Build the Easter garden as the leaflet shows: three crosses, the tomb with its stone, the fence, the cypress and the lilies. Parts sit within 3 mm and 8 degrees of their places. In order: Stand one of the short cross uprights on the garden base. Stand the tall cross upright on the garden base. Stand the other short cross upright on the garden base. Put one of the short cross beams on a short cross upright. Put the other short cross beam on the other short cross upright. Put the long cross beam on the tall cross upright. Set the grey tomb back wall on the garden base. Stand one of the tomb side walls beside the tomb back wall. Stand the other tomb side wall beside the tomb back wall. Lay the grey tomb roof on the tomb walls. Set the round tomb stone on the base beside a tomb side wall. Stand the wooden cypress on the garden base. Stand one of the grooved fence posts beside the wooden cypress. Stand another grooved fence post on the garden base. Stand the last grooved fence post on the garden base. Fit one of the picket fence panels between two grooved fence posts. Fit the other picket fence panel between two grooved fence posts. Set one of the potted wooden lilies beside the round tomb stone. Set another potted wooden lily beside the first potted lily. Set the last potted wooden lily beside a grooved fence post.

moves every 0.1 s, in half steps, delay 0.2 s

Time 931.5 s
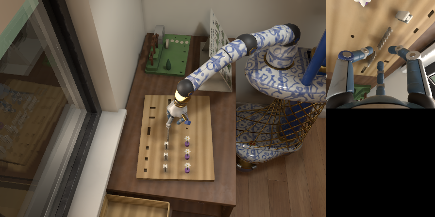C552 R503794454477597500403477504042t500471646i525514647m475514646e583714500

B500544500
B500546500
B500547500
B499547500
B499546501
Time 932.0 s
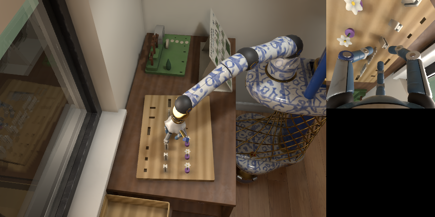C552 R500794432477597501403477504042t500471646i525514647m475514646e581714478

B500543500
B500538500
B500533500
B500527500
B500520500
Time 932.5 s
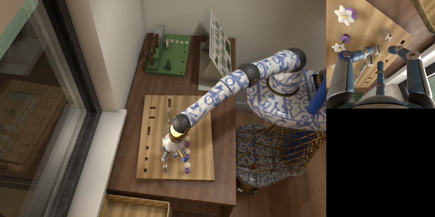C552 R497795410477597501403477504042t500471646i525514647m475514646e578715455

B500513500
hold
hold
hold
hold
